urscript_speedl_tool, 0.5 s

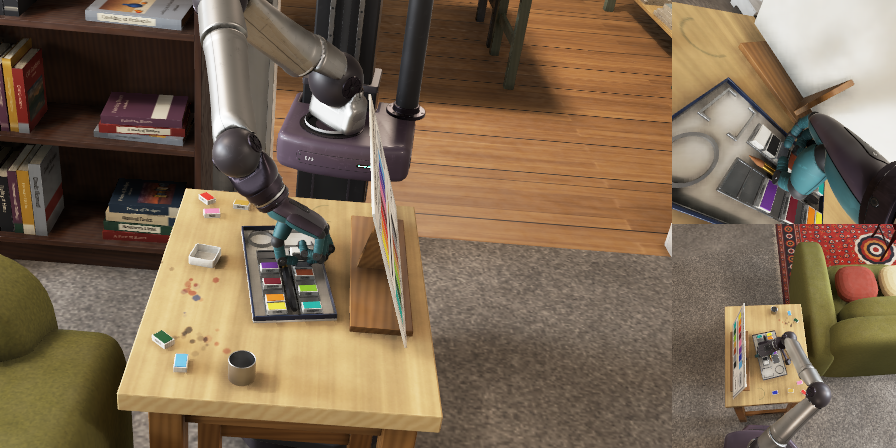R 14 807 1173, 4 98 -20, 98 0 18, 6, tips 17 31 105, 18 61 105, 6 43 74, -10 40 66, -21 39 59. Base. Camera 818, 4 52 85, 100 -9 0

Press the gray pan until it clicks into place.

speedl(in_tool([0.000, 0.002, 0.002, 0.00, 0.00, 0.00]), a=5)
rq_move(255)
set_thumb([0.001, 0.008, -0.003])
set_index([0.001, -0.007, -0.003])
set_middle([0.000, 0.000, -0.008])
set_ring([0.000, 0.000, -0.009])
set_little([0.001, 0.000, -0.009])
set_base([0.000, 0.000, 0.000])
